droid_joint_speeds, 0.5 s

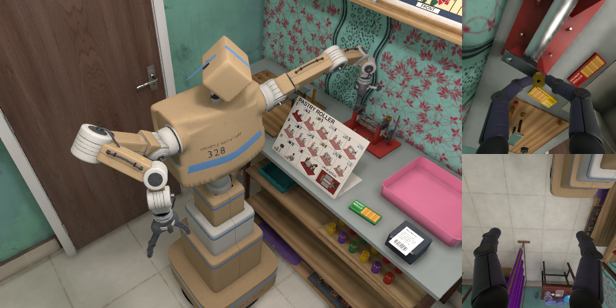R joints -13 134 16 133 -56 27 63, 274 -383 229, 0 0 -100, 0 100 0, 126, tips 0 -74 146, 0 74 147. L joints -33 116 -82 51 48 53 -99, 109 787 162, -1 0 -100, 58 -81 0, 18, tips 0 17 145, 0 -17 146. Torso joints 504. Base. Camera 996 -640 1345, -58 42 -69, 60 80 -2

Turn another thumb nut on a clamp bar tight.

[0.00, 0.00, 0.00, 0.00, 0.00, 0.00, 0.01, 0.00, 0.000, 0.000, 0.000, 0.000, 0.000, 0.000, -0.21, -0.28, -0.14, -0.64, 0.75, -0.09, -1.42, 0.98, 0.000, 0.007, 0.004, 0.000, -0.006, 0.004, 0.000, 0.000, 0.000, 0.000]
